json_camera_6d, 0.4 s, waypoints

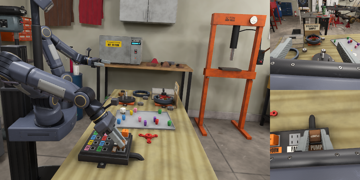R -52 201 802, 61 78 15, -7 24 -97, 27. L -219 -198 1550, 96 18 -21, -25 29 -92, 110. Base. Camera 472, 5 -97 -25
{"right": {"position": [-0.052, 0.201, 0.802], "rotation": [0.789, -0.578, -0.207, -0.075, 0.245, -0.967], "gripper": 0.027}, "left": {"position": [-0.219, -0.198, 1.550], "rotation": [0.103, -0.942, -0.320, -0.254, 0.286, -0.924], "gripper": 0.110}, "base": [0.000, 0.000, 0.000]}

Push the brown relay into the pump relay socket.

{"right": {"position": [-0.053, 0.211, 0.805], "rotation": [0.789, -0.578, -0.207, -0.074, 0.244, -0.967], "gripper": 0.001}, "left": {"position": [-0.219, -0.198, 1.550], "rotation": [0.102, -0.942, -0.319, -0.254, 0.285, -0.924], "gripper": 0.110}, "base": [0.000, 0.000, 0.000]}
